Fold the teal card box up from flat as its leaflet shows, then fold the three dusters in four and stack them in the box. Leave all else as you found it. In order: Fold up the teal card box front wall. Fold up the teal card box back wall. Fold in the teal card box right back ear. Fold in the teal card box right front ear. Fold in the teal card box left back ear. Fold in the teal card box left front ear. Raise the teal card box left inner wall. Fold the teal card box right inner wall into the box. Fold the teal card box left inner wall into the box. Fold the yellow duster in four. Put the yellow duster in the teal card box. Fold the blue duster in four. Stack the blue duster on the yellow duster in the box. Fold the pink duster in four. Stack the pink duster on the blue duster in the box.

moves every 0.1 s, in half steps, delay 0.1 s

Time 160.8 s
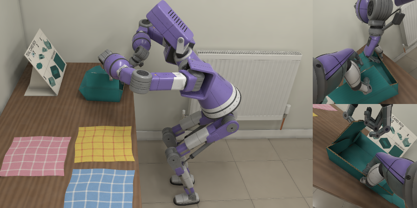C532 R468742696498600500400498494000t516535624i520548624m504548624r488547621e497681773 L454721674499599514500514401028t516483606i516424607m506457574r490460566e497678585

hold
L501498488
L502498474
L504498455501500498500t500499500
L506500442e526506459
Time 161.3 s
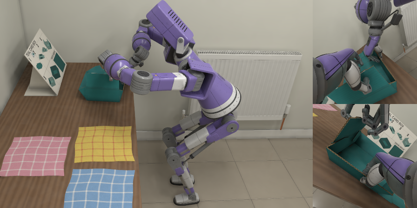C532 R468742696498600500400498494000t516535624i520548624m504548624r488547621e497681773 L454720670499599514501514401027t516482606i516424607m506457574r490460566e499679582

Rt503530486m500496498r499500500 L508506436503500500500e532508454
L510512440503500500500e532510457
L513518442t500501500
L516522445501500498500
